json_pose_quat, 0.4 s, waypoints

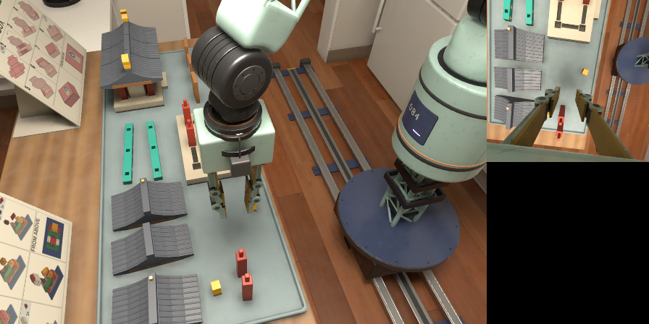R 740 238 140, 0 -1 -100, -100 2 0, 44. Camera 820 652 771, -15 -63 -76, -97 23 0
{"arm": {"position": [0.740, 0.238, 0.140], "rotation": [0.004, 0.700, -0.714, 0.006], "gripper": 0.044}}

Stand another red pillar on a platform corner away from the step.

{"arm": {"position": [0.749, 0.332, 0.152], "rotation": [-0.001, 0.697, -0.717, -0.002]}}
